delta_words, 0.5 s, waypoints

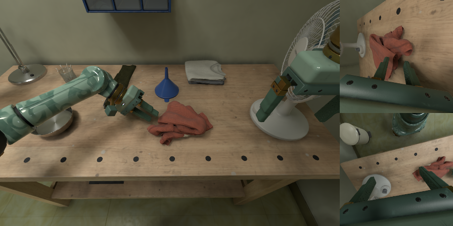R 242 227 185, 0 100 0, -100 0 0, 110. L -68 424 342, 75 65 -14, -64 76 11, 37. Base. Head 0 50. Camera 1358, 0 77 64, 100 0 0

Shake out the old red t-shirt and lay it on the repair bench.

R right 0 L right 35 down 4 near 7 tipaway 0 B500500500
